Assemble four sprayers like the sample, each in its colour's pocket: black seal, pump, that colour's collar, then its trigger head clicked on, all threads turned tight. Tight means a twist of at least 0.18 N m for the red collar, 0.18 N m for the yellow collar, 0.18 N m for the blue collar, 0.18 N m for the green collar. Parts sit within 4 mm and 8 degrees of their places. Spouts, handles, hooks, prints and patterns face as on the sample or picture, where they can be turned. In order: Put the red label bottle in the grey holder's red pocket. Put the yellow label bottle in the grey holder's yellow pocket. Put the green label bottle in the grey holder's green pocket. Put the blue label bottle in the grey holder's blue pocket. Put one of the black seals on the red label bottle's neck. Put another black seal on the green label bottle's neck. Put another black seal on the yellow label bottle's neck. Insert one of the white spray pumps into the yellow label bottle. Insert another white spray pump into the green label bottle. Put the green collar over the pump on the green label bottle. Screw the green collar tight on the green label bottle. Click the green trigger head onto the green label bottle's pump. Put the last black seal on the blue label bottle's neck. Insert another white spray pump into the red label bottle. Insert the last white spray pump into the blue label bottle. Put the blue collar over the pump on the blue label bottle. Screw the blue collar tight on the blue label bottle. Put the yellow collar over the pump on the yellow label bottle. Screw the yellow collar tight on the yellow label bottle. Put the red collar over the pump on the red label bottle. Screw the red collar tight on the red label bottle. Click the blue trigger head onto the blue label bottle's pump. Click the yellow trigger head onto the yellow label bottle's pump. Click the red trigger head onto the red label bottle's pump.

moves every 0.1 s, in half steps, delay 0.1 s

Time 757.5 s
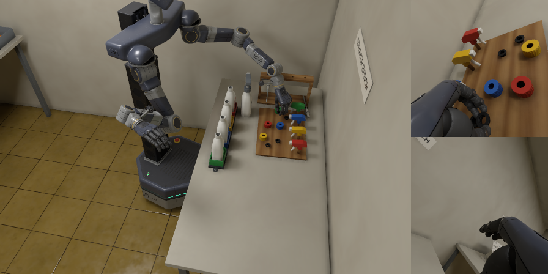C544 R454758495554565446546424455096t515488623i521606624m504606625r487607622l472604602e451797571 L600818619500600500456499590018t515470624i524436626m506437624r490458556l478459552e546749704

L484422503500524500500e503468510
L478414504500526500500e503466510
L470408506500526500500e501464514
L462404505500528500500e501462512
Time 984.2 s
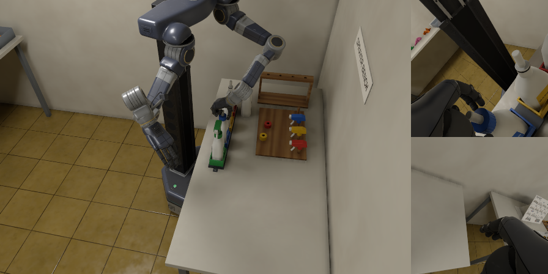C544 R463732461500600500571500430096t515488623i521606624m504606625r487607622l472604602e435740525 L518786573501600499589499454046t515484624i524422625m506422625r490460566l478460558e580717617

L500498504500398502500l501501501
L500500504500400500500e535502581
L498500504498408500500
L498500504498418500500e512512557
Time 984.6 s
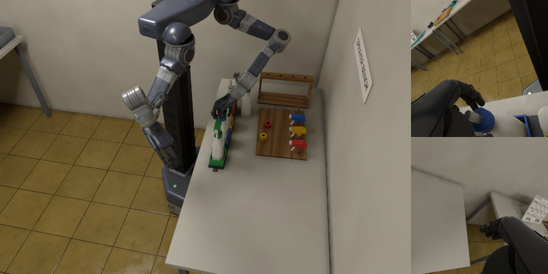C544 R463732461500600500571500430096t515488623i521606624m504606625r487607622l472604602e435740525 L518786574501600500596499528046t515484624i524422625m506422625r490460566l479461559e589719636

L498498504500422502500e498536556
L498498502500422502500
L498500502500422500500
L500500502500428500500
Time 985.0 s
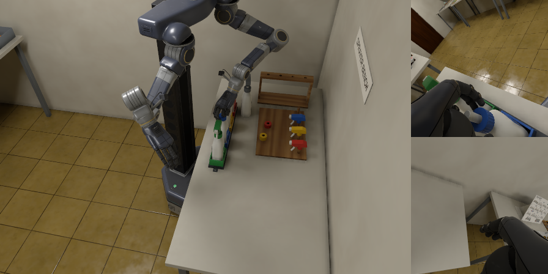C544 R463732461500600500571500430096t515488623i521606624m504606625r487607622l472604602e435740525 L518786574500600500563500578046t515484624i524422625m506422625r490460566l479461559e589726649

L500498500498438500500
L502498500498462498500
L502500502500486498500
hold
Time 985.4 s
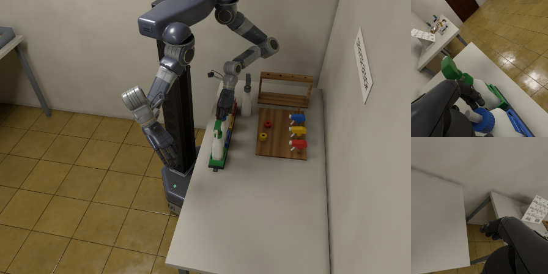C544 R463732461500600500571500430096t515488623i521606624m504606625r487607622l472604602e435740525 L518785574500600499530501595046t515484624i524422625m506422625r490460566l479461559e580740656

hold
Lt500498500i500502500m500503500
Lt500489500i500511500m500511500
Lt500488500i500512500m500512500
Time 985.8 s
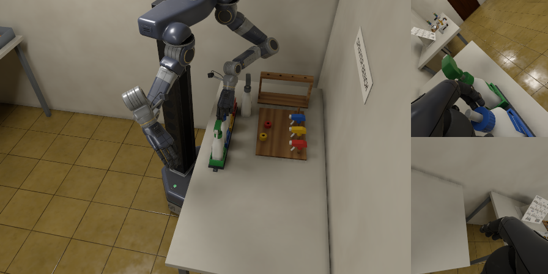C544 R463732461500600500571500430096t515488623i521606624m504606625r487607622l472604602e435740525 L518786574500600499530500595044t515483624i524424625m506424625r490460566l479461559e580740656

Lt500489500i500511500m500511500
Lt500499499i499500500m500501499
Lt500492498i499501499m500502498r500500498l500500499
Lt501486496i499503498m500505497r500500497l500500497
Lt501485496i499506498l501500497
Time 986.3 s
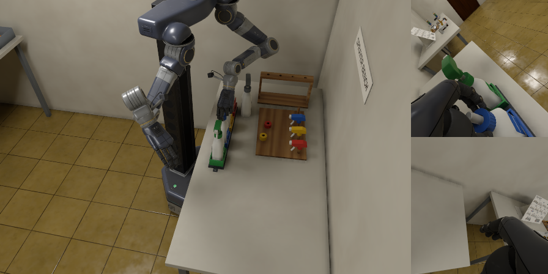C544 R463732461500600500571500430096t515488623i521606624m504606625r487607622l472604602e435740525 L518785574500600500530500595033t515479625i524430626m507430626r490460566l479461559e580740656

Lt501485497i499508499m499508498r500500497
L498498502500510500500t501486497r500500497l501499498
L498498502500526500500l500500498
L500500502500548500500i499507498r500500497l500500498
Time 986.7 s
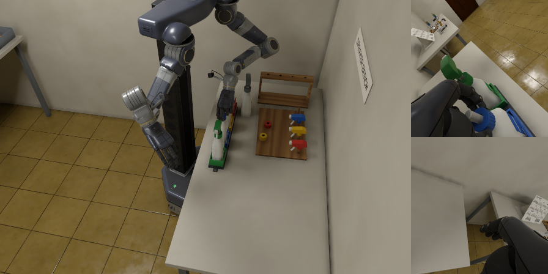C544 R463732461500600500571500430096t515488623i521606624m504606625r487607622l472604602e435740525 L518786574500600500533500594031t515477624i524430626m506430626r491460562l479461556e581739656

L500502504500568500500t500486497r500500497l500500498
L502500504500576500500
L502500500500576500500e522430443
L500500500500574500500r499499498l500499498
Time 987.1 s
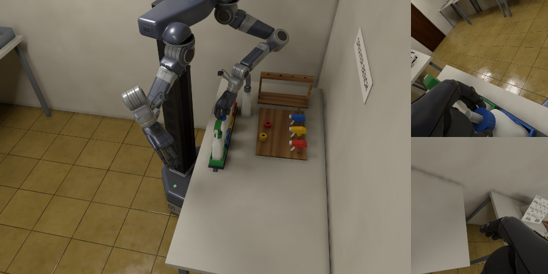C544 R463732461500600500571500430096t515488623i521606624m504606625r487607622l472604602e435740525 L518786574501600500572500569031t516477624i524430625m506430626r491460559l479460553e591722646

L498500502500580500500
L498500504500590500500
L498500504500598500500t499486497r500498499l500499499
L498500502500602500500e460494413
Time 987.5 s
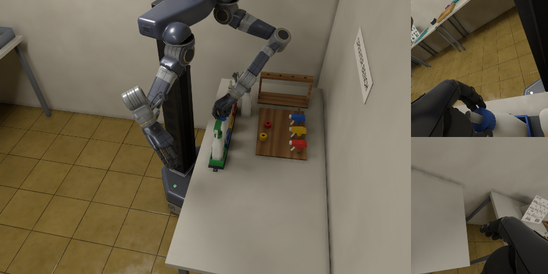C544 R463732461500600500571500430096t515488623i521606624m504606625r487607622l472604602e435739525 L518786574501600499599499515031t516477624i524430625m506430625r490460557l479459551e589719635

L498500502500602500500
L498500502500602500500e444480408
L498500502500602498500
L498500502500602498500e433474419
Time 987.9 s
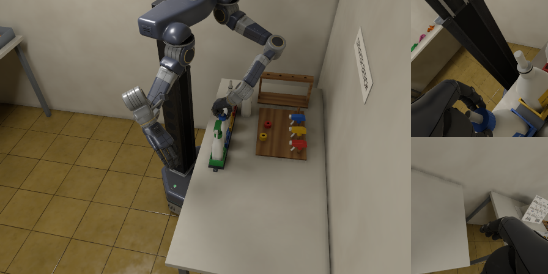C544 R463733461500600500571500430096t515488623i521606624m504606625r487607622l472604602e435740525 L518786573500600499581500442031t516477624i524431625m506430626r490458556l478459551e579716616

L500500504500602498500
L500500504500602498500e434476441
L500500504500602498500
L500500502498602500500e445474458
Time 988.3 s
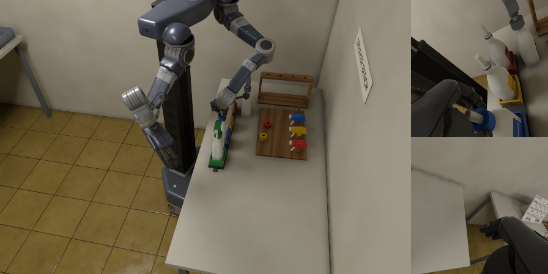C544 R463732461500600500571500430096t515488623i521606624m504606625r487607622l472604602e435740525 L518786574500600500516500401031t516477624i524431625m506430626r490458556l478459551e565711600

L498500504500594500500t498486497m501507498r500499499
L498500502500574498500
L498500502500548500500
L500500504500522500500e490488493
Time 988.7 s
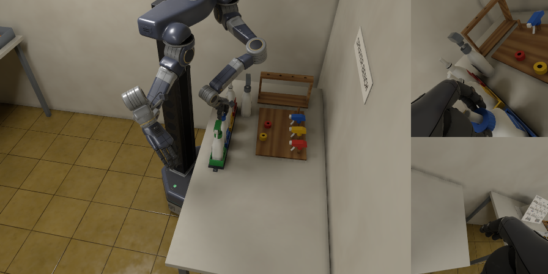C544 R463732461500600500571500430096t515488623i521606624m504606625r487607622l472604602e435740525 L517786573501600499450500413031t515477624i524431625m506430626r490457556l478459551e556707594

hold
hold
hold
Lt500492499i499504500m500504499
Lt500499500i500501500m500501500
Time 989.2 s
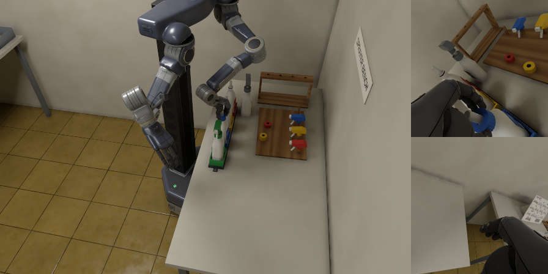C544 R463732461500600500571500430096t515488623i521606624m504606625r487607622l472604602e435740525 L518786573501600500442500419032t514477624i524431625m506430626r490457556l478459551e555705593

L500502502t500501500i500499500m500499500
L500502502500498500500t500502500i500497500m500497500
L500500502500488500500t500503500i500496500m500496500
L500496502500470502500t500506500i500493500m500493500r500501502l500501501
L500496502500438502500t500504500i500495500r500502504l500501503
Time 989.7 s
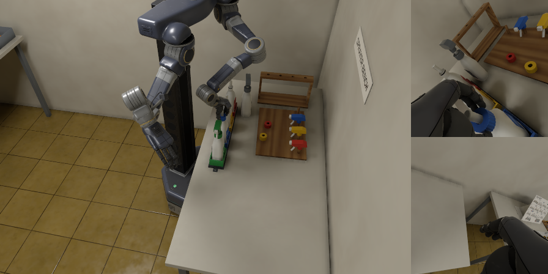C544 R463732461500600500571500430096t515488623i521606624m504606625r487607622l472604602e435740525 L517786573500600500445500416037t515480624i524428625m506427626r490457556l478459551e555706593

L500498502500412500500r500503504l501502507e534522524
L502500504500400500500r500501506
L502500502500398500500i500499500r500500503l500500503e555524544
L500500504500398502500r500500502l500500502e561518550
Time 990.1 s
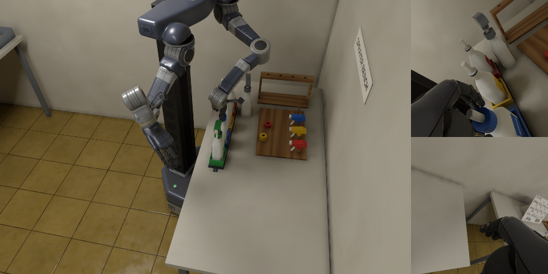C544 R463732461500600500571500430096t515488623i521606624m504606625r487607622l472604602e435740525 L518786573500600500502500400046t514484624i524423625m506422626r490460561l479461556e562711599

L500498504500400500500r500500502l500500502
L500498504500400500500e563524571
L500498504500398500500r500500502
L500498504500398500500r500500502e558520588
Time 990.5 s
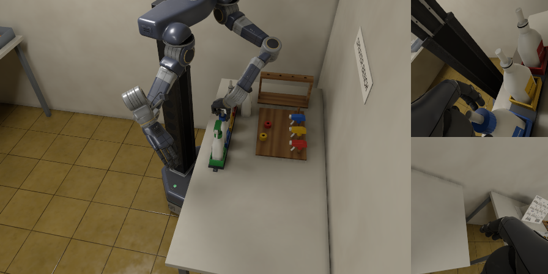C544 R463732461500600500571500430096t515488623i521606624m504606625r487607622l472604602e435740525 L518786573500600500565500424047t514484624i524422625m506422626r490460564l478461559e576715612

L500500504500400500500
L500500504500400500500e544508587
L500500504500400500500
L500498504498408500500e528490562
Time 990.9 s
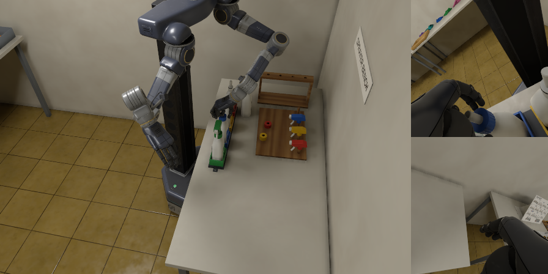C544 R463732461500600500571500430096t515488623i521606624m504606625r487607622l472604602e435740525 L518786574500600500600500501047t514484624i524422625m506422626r490460566l478461559e587719631

L498498504500420502500e514508555
L498500504500424502500e498532552
L496500502500424500500
L496498502500424500500e473568548
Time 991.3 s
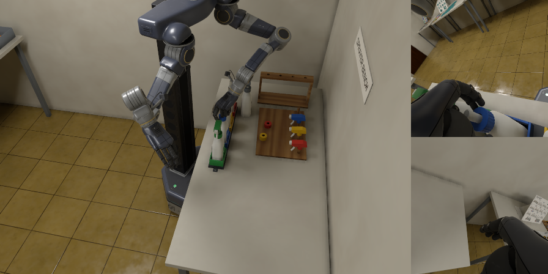C544 R463732461500600500571500430096t515488623i521606624m504606625r487607622l472604602e435740525 L518786574500600500584500555047t514484624i524422625m506422626r490460566l478461559e591721645

L500498502500430500500
L502498500498438498500
L502500500498458498500
L500500500500482500500
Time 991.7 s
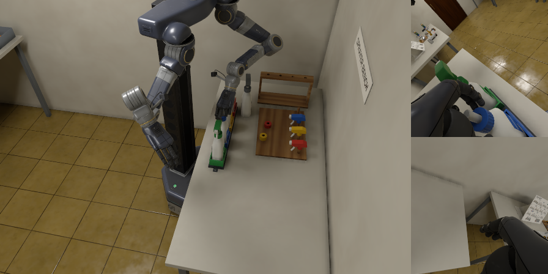C544 R463732461500600500571500430096t515488623i521606624m504606625r487607622l472604602e435740525 L517786574499600500538500592047t514484624i524422625m506422626r490460566l479461559e582737655

hold
L502500502500500498500
hold
Lt501499500i500501500m500502500
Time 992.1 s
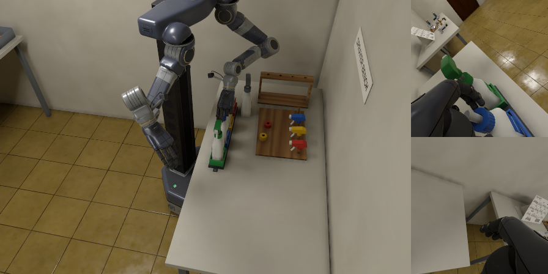C544 R463732461500600500571500430096t515488623i521606624m504606625r487607622l472604602e435740525 L518786574500600500530500595047t514484624i524422625m506422626r490460566l479461559e580740656

Lt501491500i500510500m500510500
Lt500488500i500512500m500513500
Lt500488500i500512500m500512499
Lt500501500i500503500m500501499
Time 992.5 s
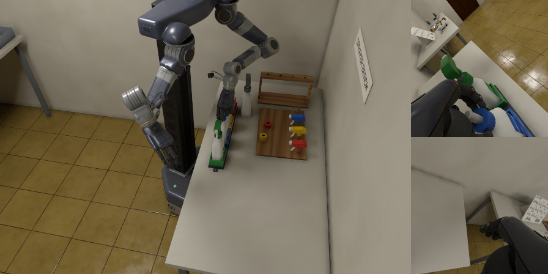C544 R463732461500600500571500430096t515488623i521606624m504606625r487607622l472604602e435740525 L518786574500600500530500595037t515480625i524428626m507427626r490460566l479461559e580740656

Lt501486496i499506498m499508496r500500499l500500499
Lt503472491i498511496m499513494r500500497l501500497
Lt503467489i498513496m499515494
Lt502474493i498511497m500513496r500500497
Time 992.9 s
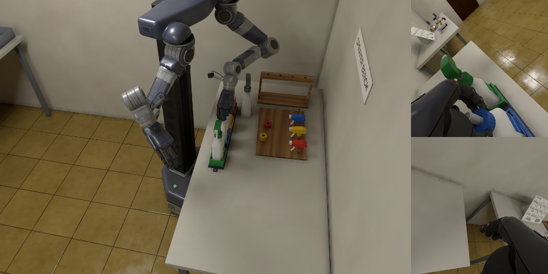C544 R463732461500600500571500430096t515488623i521606624m504606625r487607622l472604602e435740525 L518786574500600500531500595030t515477624i524433625m506431625r490460565l479461558e580740656

L498498502500508500500t502475493r500500497l501500498
L498500502500522500500l500500498
L500500504500542500500r500500497l500500498
L500500504500564500500t501475492r499500497l500500498
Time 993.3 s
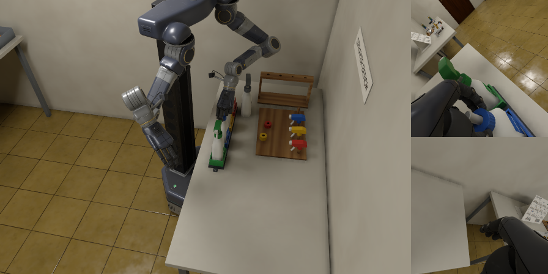C544 R463732461500600500571500430096t515488623i521606624m504606625r487607622l472604602e435740525 L517786574500600500538500593030t516477624i524432625m506431626r491460561l479461555e582737654

L502502502500574500500t501472490i498513496m499515494l500499498
L502500502500576500500t502468489i498515496m499516494r500499498l500499498
L502500500500576500500t502466487i498517495m500518493
L500500500500580502500m500518493r500499499l500499499
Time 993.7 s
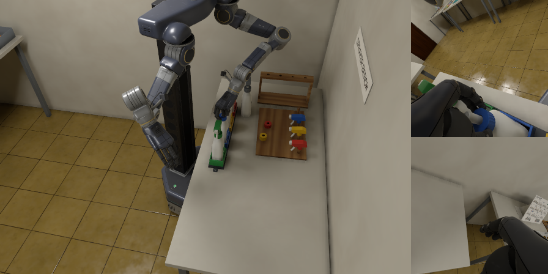C544 R463732461500600500571500430096t515488623i521606624m504606625r487607622l472604602e435740525 L518786574501600500579499561030t516476624i524432625m505431626r490460558l479460553e591718643

L498500504500586502500r499499499l500499499
L498500504500588502500
L498500502500588500500e467500430
L498500502500588500500t501470489i498515495m500516493r500499499l500499499
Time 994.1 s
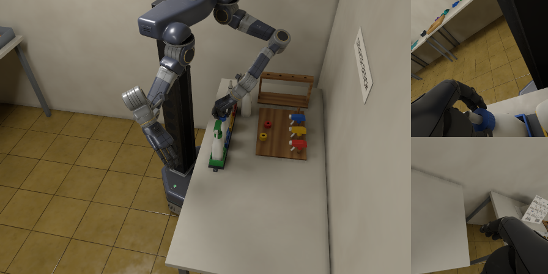C544 R463732461500600500571500430096t515488623i521606624m504606625r487607622l472604602e435740525 L518786574500600500600500502029t516476624i524432625m506431626r490459557l478459551e588719632

L498500502498584500500t501466487i497517494m500518492e459486425
L498500504498572500500m500518493r500498499
L500500504500560500500m499518493
L500500504500554500500i498516495
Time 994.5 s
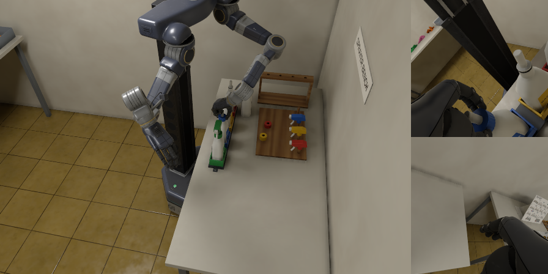C544 R463733461500600500571500430096t515488623i521606624m504606625r487607622l472604602e435740525 L518786573500600500583500444029t515476624i524433625m507431625r490457556l478458551e579716616

L500500502500554500500e463484455
L500500502500554500500
L498500502500554500500
L498500504498554498500e462488463
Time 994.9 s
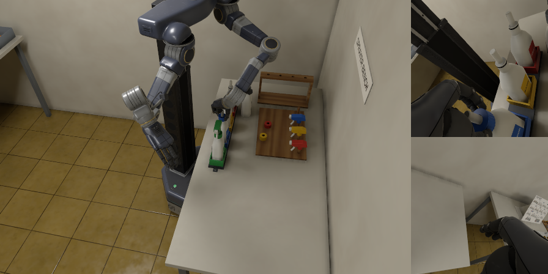C544 R463732461500600500571500430096t515488623i521606624m504606625r487607622l472604602e435739525 L518786573499600500553500415029t516476624i524433625m506431626r490457556l478458551e572714607

L498500504498556498500
L500500504500556500500
L500498504500554500500t495466487m500515494e466484472
L500498502500556500500
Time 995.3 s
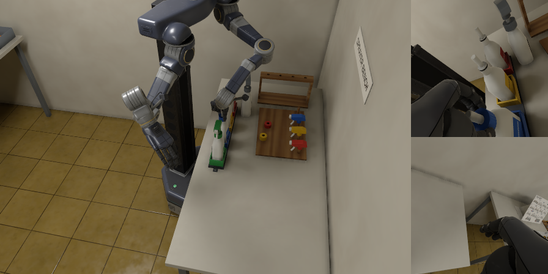C544 R463732461500600500571500430096t515488623i521606624m504606625r487607622l472604602e435740525 L518786573500600500514500401029t522477624i523432625m505433625r490457556l478458551e564712600

L500500502500554500500t491466487i498518494
L500500502500540500500t488466487
L498498504500526500500
L500498504500520498500t484467487
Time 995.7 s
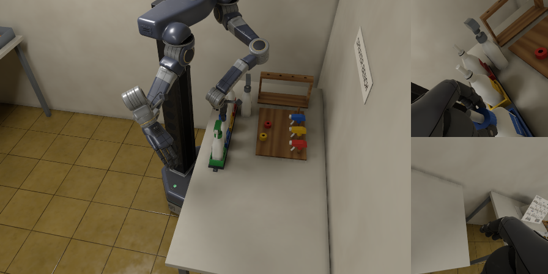C544 R463732461500600500571500430096t515488623i521606624m504606625r487607622l472604602e435739525 L518786573499600500478500402027t526475624i523431625m504434625r490457556l478458551e559709596

L498498504500522498500e485490489
L498498504500498500500t482467487i499518494
hold
hold
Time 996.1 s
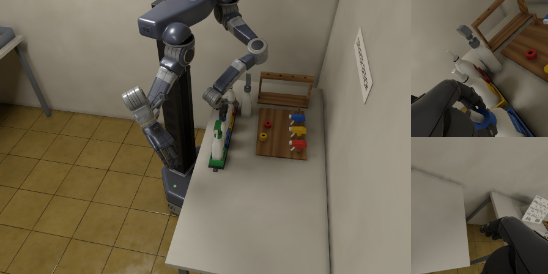C544 R463733461500600500571500430096t515488623i521606624m504606625r487607622l472604602e435740525 L518786573500600500472500404027t525475624i523432625m504433625r490457556l478458551e558708595

L498500504
hold
Lt489471489i498514496m502513495
L498498504t493488497i499506498m501506498
Lt500501500i500499500m500499500
L498496502t499502500i500498500m499498500
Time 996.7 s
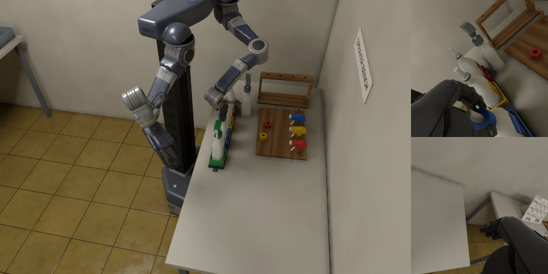C544 R463732461500600500571500430096t515488623i521606624m504606625r487607622l472604602e435740525 L518786573499600500474500403028t525475624i524431625m504433625r490457556l478458551e559709596

L500496502t498503500i500498500m500497500
L500496502t498503500i500496500m500496500
Lt495508500i500492500m501491500r500502504l501502503
Lt493507500i499494500l500501503
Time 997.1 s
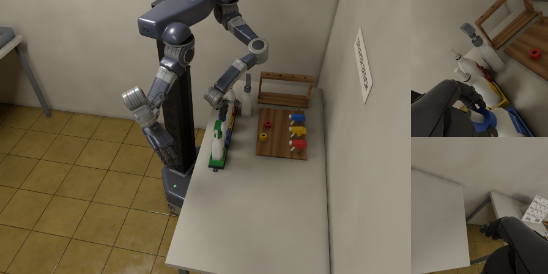C544 R463732461500600500571500430096t515488623i521606624m504606625r487607622l472604602e435740525 L518786573500600500473500404036t524479624i525428625m504428626r490457556l478458551e558708596

Lt493504500m502495499r500502507l500501503
Lt495501500r500500504l501503504
Lm501500500r500500504l501502504
Lt498501500i500498500m500499500r500500502
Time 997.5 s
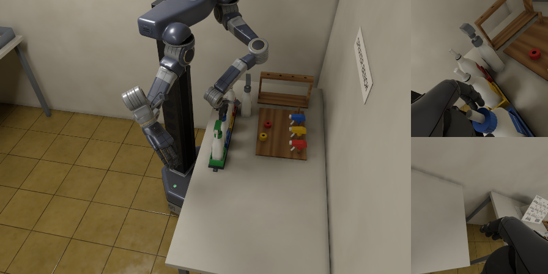C544 R463732461500600500571500430096t515488623i521606624m504606625r487607622l472604602e435740525 L518786573500600500473500404047t517485624i524423625m506422625r490459562l478461556e558708596

L500498504500490500500r500500502l500500502
L500498504500474500500i500499500r500500502l500500502
L500500502500446500500
L500500502500418500500r500501501e540518531
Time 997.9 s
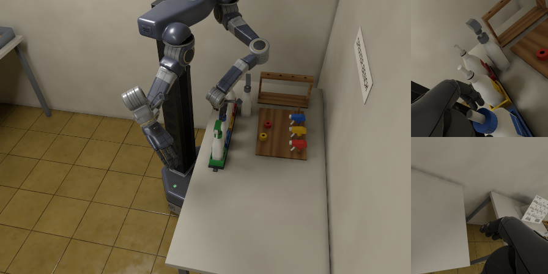C544 R463732461500600500571500430096t515488623i521606624m504606625r487607622l472604602e435740525 L518786573500600500487500401049t515485624i524421625m506421625r490459565l478461559e560709597

L502500504500406500500
L502498504500404500500
L500498504500402500500e562524564
L500498504500402500500
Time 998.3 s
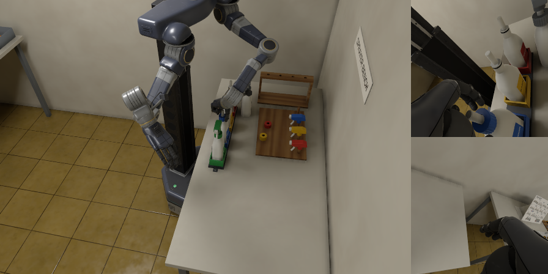C544 R463732461500600500571500430096t515488623i521606624m504606625r487607622l472604602e435740525 L518786573500600500556500417049t515485624i524421625m506421625r490460566l478461559e571714606

L500500504500402500500e557522580
L500500502500402500500
L500500504500402500500e546514587
L500500504500402500500
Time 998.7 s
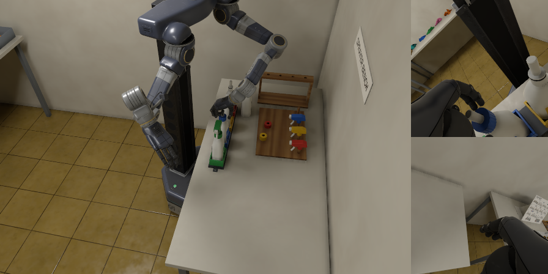C544 R463732461500600500571500430096t515488623i521606624m504606625r487607622l472604602e435739525 L518786573500600500598500478049t515485624i524421625m506421625r490460566l478461559e583719624

L500498504500406500500e533498574
L498498504500412500500
L498498504500416500500e508520559
L498498504500420500500e494544560
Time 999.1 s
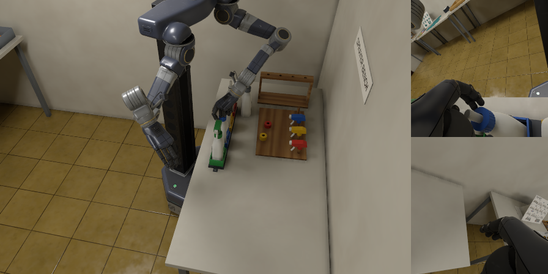C544 R463732461500600500571500430096t515488623i521606624m504606625r487607622l472604602e435740525 L518786574500600500589500546049t515485624i524421625m506421625r490460566l478461559e590719640

L498500504500424500500
L498500502500432500500
L500496500500442500500
L502486500498466500500
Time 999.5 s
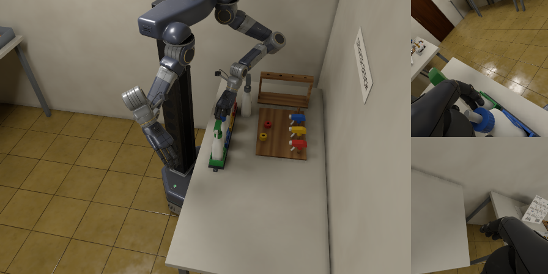C544 R463732461500600500571500430096t515488623i521606624m504606625r487607622l472604602e435739525 L518786574499600501552500585049t515485624i524421625m506421625r490460566l478461559e587731652

L502476500
L500462502500498498500
L500448502
L500444502
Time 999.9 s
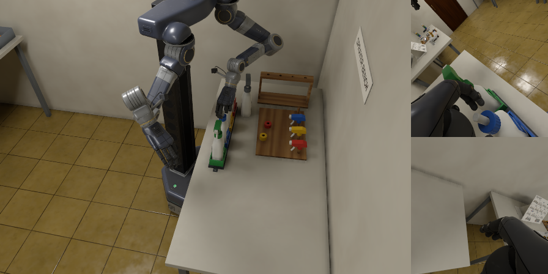C544 R463732461500600500571500430096t515488623i521606624m504606625r487607622l472604602e435739525 L518779574499600500543500590049t515485624i524421625m506421625r490460566l478461559e584734654

L500446504
L498456504
L498468502e509480483
L500482502e507486490
